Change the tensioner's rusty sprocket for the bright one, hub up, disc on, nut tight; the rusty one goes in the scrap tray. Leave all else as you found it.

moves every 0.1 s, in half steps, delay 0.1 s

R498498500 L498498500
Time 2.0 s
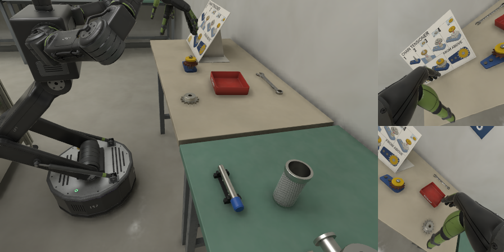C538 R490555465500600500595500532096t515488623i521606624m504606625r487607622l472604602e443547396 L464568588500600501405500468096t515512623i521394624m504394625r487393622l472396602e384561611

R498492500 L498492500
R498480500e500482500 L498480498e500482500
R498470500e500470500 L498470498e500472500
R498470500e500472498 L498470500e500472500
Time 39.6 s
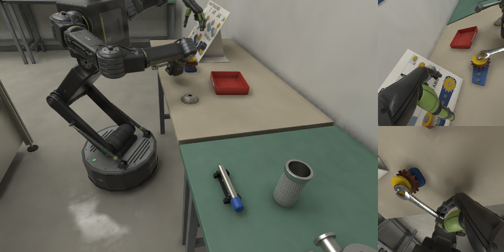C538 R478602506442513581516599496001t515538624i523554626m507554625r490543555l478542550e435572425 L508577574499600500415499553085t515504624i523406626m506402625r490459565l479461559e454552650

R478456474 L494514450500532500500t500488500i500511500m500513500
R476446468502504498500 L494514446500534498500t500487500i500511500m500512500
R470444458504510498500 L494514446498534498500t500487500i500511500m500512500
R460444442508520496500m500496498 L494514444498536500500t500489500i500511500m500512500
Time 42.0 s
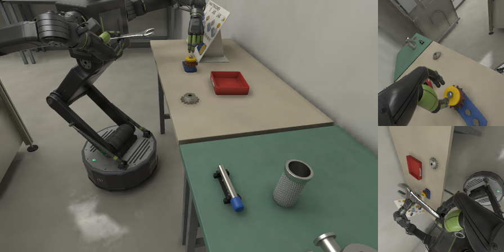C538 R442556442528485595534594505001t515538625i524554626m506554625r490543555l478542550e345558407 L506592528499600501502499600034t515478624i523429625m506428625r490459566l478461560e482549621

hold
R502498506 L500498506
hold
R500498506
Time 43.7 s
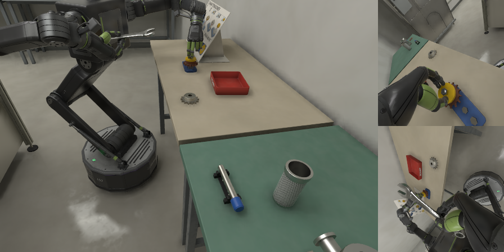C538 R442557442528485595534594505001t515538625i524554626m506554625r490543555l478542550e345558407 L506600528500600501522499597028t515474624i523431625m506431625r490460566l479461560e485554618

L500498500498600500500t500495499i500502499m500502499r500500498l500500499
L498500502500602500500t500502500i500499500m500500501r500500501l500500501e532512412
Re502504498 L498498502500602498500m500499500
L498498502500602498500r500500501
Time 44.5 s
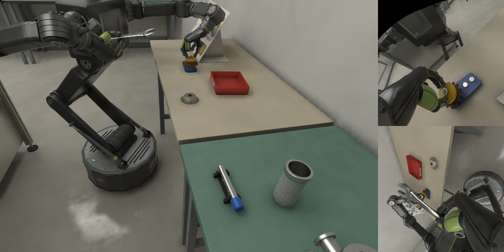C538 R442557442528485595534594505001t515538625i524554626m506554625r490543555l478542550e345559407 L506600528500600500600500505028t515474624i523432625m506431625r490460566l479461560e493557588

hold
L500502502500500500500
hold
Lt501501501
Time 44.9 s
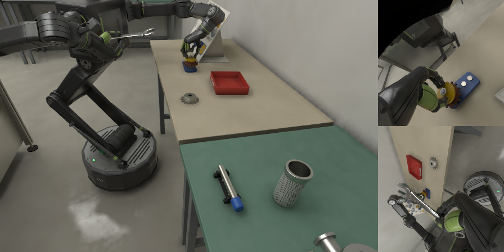C538 R442557442528485595534594505001t515538625i524554626m506554625r490543555l478542550e345559407 L506601528500600500600500504028t515474624i523432625m506431625r490460566l479461560e493557588

Lt500497501i500504501m500504501
L498500504t500496500i500504500
L498498504t500495500i500505500m500505500
Lt500494500i500507500m500506500
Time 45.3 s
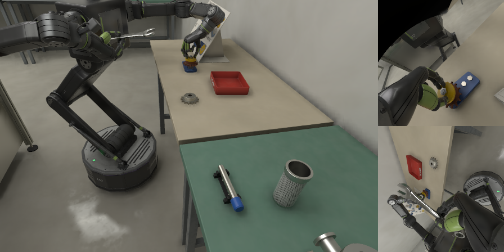C538 R442557442528485595534594505001t515538625i524554626m506554625r490543555l478542550e345559407 L506601528500600500600500504021t515471624i523436625m506435626r490460566l479461560e493557588

Li500505500m500506500
Lt500501500i500506500m500505500
L498500502500496500500t500498499i500502499m500501499
L500500502500460500500t501492498i500504499m500502499r500500499l500500499
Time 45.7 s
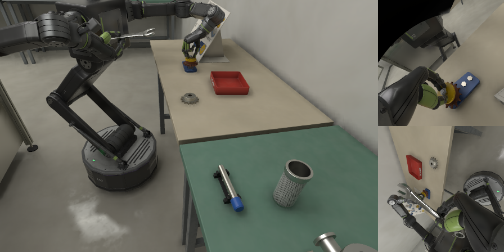C538 R442557442528485595534594505001t515538625i524554626m506554625r490543555l478542550e345559407 L505601528500600500600500505016t515471625i524440626m506440626r490460566l479461560e493557588

L500498502500418500500t501486497i499505498m500504498r500500497l500500497e490498572
L500498504500398500500t502486497i499506498m500505498l501500497
L500498504500394500500t502490497r500500497
L498496502500392502500t503489497m500507497r500500497l501499497e469496594
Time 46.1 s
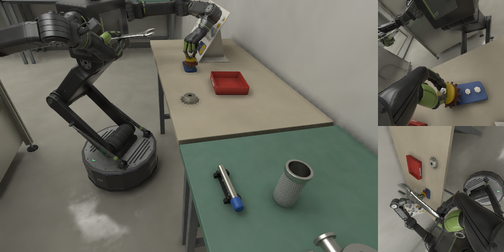C538 R442557442528485595534594505001t515538625i524554626m506554625r490543555l478542550e345559407 L506601528500600501574499567013t514468624i524441626m506439626r490460563l479461557e490557606

L498496502500392500500t503488496i498507498r500500497
L500498502498400500500t503487496r500500497l500500498e464476574
L498498502498404500500r500500497l500500498
L498498502500410500500l500500498e472462540
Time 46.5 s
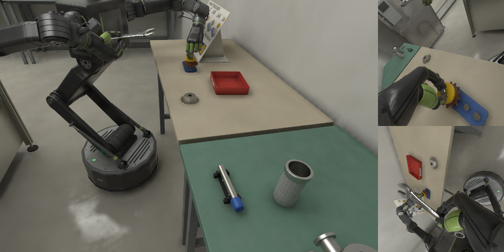C538 R442557442528485595534594505001t515538625i524554626m506554625r490543555l478542550e345559407 L506601528500600501507499600013t515468624i524441626m507440625r490460560l479460554e483552621

L498498502500418500500
L498498502500422500500r500499498l500499498
L498498502500422500500e494466496
L498498502500420500500e500458482
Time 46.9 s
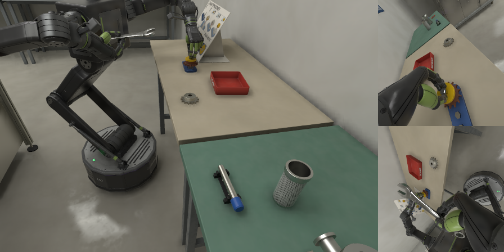C538 R442557442528485595534594505001t515538625i524554626m506554625r490543555l478542550e345559407 L506601528499600500450500587013t515468624i524441626m507440625r490459557l478459552e479545624

L498500502500420500500m499507497r499499499l500499499
L498500502502412500500
L498500502502404500500e524466428
L498500500502398500500r500498499
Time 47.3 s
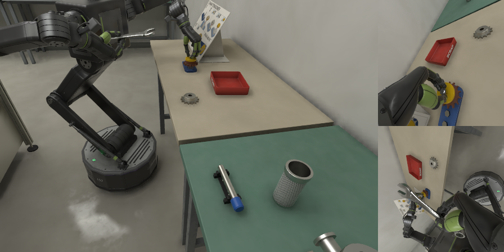C538 R442557442528485595534594505001t515538625i524554626m506554625r490543555l478542550e345559407 L506600528499600499408500540013t514468624i524441626m506440625r490459556l478458551e482538615

L498500500504394502500
L498500502504392502500e525478390
L498500502504392500500
L498500502504392500500e509482396
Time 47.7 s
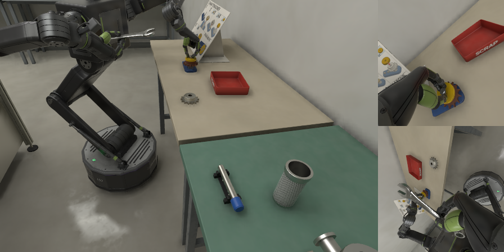C538 R442557442528485595534594505001t515538625i524554626m506554625r490543555l478542550e345559407 L506600528500600499407499464013t515468624i524441626m506440625r490457556l478458551e487533594

L498500500502396502500e497472404
Rt501512496i497488495m500497499 L496500500502430502500
Le496492470
L498500502
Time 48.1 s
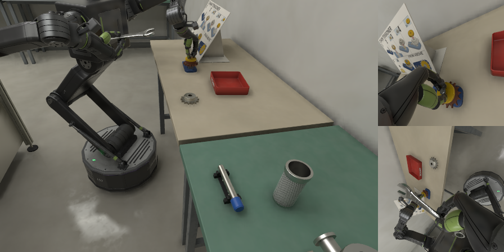C538 R442557442528485595534594505001t515538625i524554626m506554626r490543555l478542550e345559407 L506600528500600499436500423012t515467624i524441626m506439625r490457556l478458551e486529581

L498500502502500500500
hold
hold
L498500502500502502500t502490498i499506498m500506498
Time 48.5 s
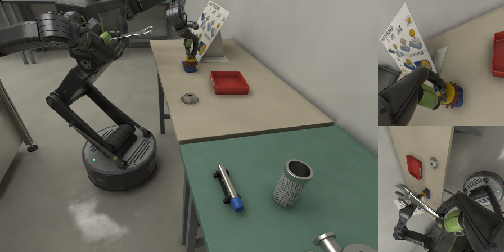C538 R442557442528485595534594505001t514538624i524554626m507555626r490543555l478542550e345559407 L506600528501600500436500423012t515467624i524441626m506440625r490457556l478458551e486529581

L498500502500508502500t501496499i500502499m500502499
L498500502500518502500t500501500i500499500m500499500
L498500502500534500500t500503500i500497500m500497500
Rt503512496i498489496m499495498 L498500502500562500500t500505500i500495500m500495500
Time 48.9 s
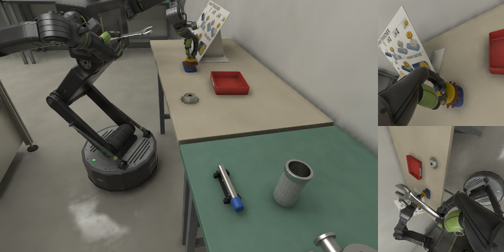C538 R442557442528485595534594505001t514538624i524554626m507555626r490543555l478542550e345559407 L506600528500600500426500432016t515469624i524439626m506438625r490457556l478458551e486529584

L498498502500590500500t499507500i500491500m500493500r500501502l500501501e492496570
L500498504500604500500t499507500i499491500m500495500r500502506l501502505
L500498504498606498500t499506500i499493500r500501505l500501504e485514600
L500498504498606498500t500502500i500498500r500501503l500501503
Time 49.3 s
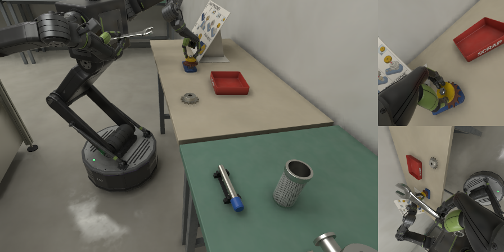C538 R442557442528485595534594505001t515538625i525553626m506554626r490543555l478542550e345559407 L506600528499600500400499497031t515477624i523430626m506432625r490459560l478460555e484530601

L500498502498606500500t500499500i500502500r500502504l501502503e475528598
L500498502498598500500t500497500
L500496502498588498500i500501500r500500504l501500504e476518562
L502496502498582498500t501494499i500502499m500503499r500499501l500499502
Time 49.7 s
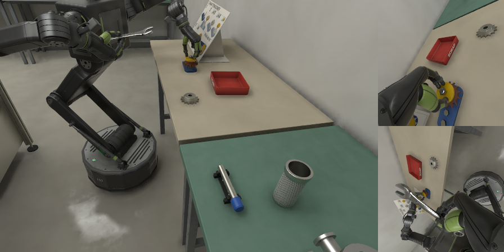C538 R442557442528485595534594505001t515538625i525554626m506554626r490543555l478542550e345559407 L505601528500600501424499565029t515475624i524431626m506432625r490461564l479462558e479535619

L502496502498576500500t501490498i500504499m500505499r500499498l500499499
L502498502498572500500t500501500i500501500m501500500r500500501l500500501
L502498502498572500500t500504501l500500501e508548514
L502498502498576500500t499506501e518568502
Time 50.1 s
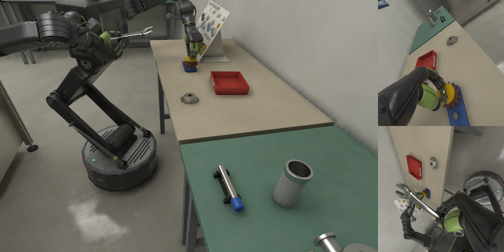C538 R442557442528485595534594505001t515538625i525554626m506554626r490543555l478542550e345559407 L505600528500600500468500595024t515472624i524433625m506433625r490460565l479461559e479542623

L502498504500580500500t500502500i500499500e524578490
L502498504500588500500
L500500502498596500500
L498500500498602498500
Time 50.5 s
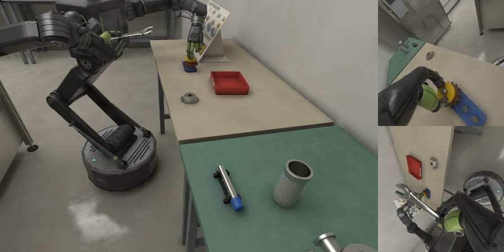C538 R442557442528485595534594505001t515538625i525554626m506554626r490543555l478542550e345559407 L506600528499600501531500595027t515474624i524432625m507433625r490460566l479461560e485555617

L498500500498606498500
L498498502500606498500e535506404
L498500502500608498500t500499500i500502500m500502500e527492402
L500498502500602498500t500496500i500504500m500504500
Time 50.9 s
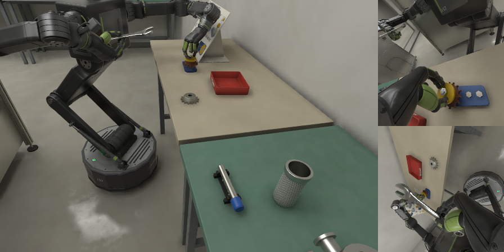C538 R442557442528485595534594505001t515538625i525553626m506554626r490543555l478542550e345559407 L506600528500600499589500545027t515474624i524433625m507433625r490460566l479461560e491557599

L500498502502596498500i500504500m500504500e512490410
L498500502502572498500t500496500i500504500m500504500
L500500504502536498500t500497500i500504500m500504500
L500500506502512498500t500497500i500504500m500504500
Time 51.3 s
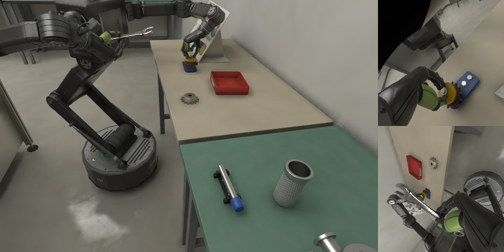C538 R442557442528485595534594505001t515538625i525554626m506554626r490543555l478542550e345559407 L505600528499600500600501495018t515470624i524437625m507438625r490460566l479461560e493556586

L500498504t500502500m500505500
Lt500498500i500501500m499501500
Lt501493498i499503499m499502498r500500498l500500498
Lt501489497i499505498m499504497r500500497l501500497
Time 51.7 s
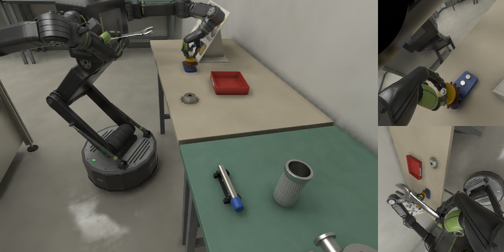C538 R442557442528485595534594505001t515538625i525553626m506554626r490543555l478542550e345559407 L506600528500600500600500494016t515469624i524439626m506439625r490460566l478461559e493556586

L500498502500468500500
L498496502500422500500i499506498m500506498r500500497l501499497e494496564
L498496504500394500500t501494499m500503500r500500497
L498496504500390500500t502493498l501500498
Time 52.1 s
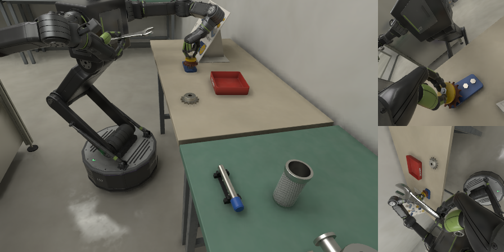C538 R442557442528485595534594505001t515538625i525554626m506554626r490543555l478542550e345559407 L506601528500600501592499540012t513468623i524439625m506442624r490460562l479460555e492556597

L498496504500388500500t503491498r500500497l500500498e471492600
L498496504498388500500t504489497i499506498m500503499l500500498
Ri496489495m500495497 L498496504498392500500r500499497l500500498
L498496502498400500500t504489497i499508498m500504498l500499498e464468566
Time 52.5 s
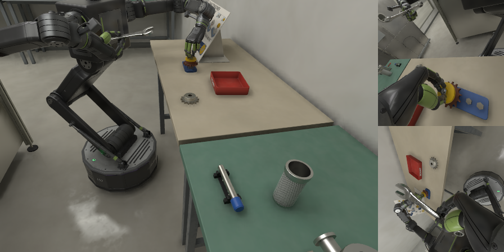C538 R442557442528485595534594505001t515538625i524553626m506554626r490543555l478542550e345559407 L506601528500600501534499594012t513467624i524439625m506442625r490460559l479460553e485554617

L496496502498408500500
L496496502498416500500r499499499
L496498502500422500500e482462516
L496498502500422500500m500503499r500499499l500499499
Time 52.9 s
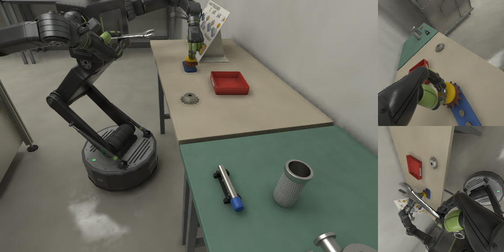C538 R442557442528485595534594505001t515538625i523554626m506553625r490543555l478542550e345559407 L506600528500600501471499596011t513467624i524440625m506442624r490459557l479459552e480546624

L496498500500422500500
L496498500500422500500e502462480
L496498500500418500500t505489497r499499499
L496498500502412500500
